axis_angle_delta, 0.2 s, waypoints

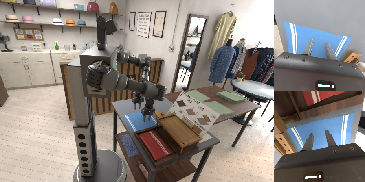R 419 33 79, 0 1 -100, -91 -41 0, 39. L 340 212 78, 0 -1 -100, 91 41 0, 38. Base. Camera 242 -942 854, 6 89 -45, 100 -2 8

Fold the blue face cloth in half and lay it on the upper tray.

right position: 0.0 0.1 -1.7; rotation: 0.64 0.48 0.60 0.2
left position: 0.0 0.2 -1.6; rotation: 0.70 0.72 -0.03 0.5
base: 0.0 0.0 0.0
